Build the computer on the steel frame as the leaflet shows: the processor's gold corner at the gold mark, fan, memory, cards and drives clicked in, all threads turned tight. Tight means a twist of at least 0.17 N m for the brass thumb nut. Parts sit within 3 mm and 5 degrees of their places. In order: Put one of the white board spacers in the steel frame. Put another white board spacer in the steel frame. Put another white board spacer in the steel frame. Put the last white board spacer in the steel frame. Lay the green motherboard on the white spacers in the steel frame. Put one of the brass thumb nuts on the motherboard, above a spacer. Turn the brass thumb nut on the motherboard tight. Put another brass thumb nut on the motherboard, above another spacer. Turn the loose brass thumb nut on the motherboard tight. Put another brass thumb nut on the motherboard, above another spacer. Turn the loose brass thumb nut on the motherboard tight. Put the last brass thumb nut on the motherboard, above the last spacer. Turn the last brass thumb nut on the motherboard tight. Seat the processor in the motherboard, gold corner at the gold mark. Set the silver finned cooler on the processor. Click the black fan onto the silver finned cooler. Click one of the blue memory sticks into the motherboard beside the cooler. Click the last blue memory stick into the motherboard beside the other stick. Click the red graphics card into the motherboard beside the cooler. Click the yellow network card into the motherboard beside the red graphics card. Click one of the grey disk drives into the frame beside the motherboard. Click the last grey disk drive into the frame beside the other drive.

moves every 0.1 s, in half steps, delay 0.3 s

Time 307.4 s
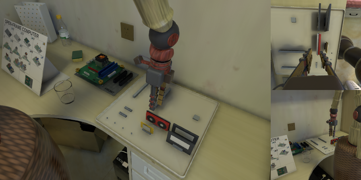C543 R520617358500600501445501416030e468463326

R497514497
hold
hold
R499496499
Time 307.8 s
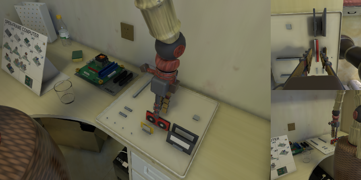C543 R522622355500600500442500419030e471466326

R499498499
hold
hold
R494496500
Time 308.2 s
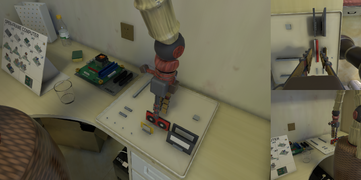C543 R522622355500600500442500419030e471466326

hold
hold
hold
R499498499
hold
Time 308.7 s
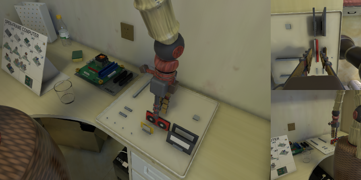C543 R522622355500600500442500419030e471466326

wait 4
R496494498
hold
hold
R499496499
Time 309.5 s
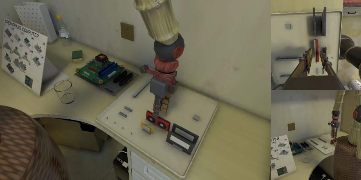C543 R522622355500600500442500419030e471466326

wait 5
R499508499
R500522497
R500530497
R499530499
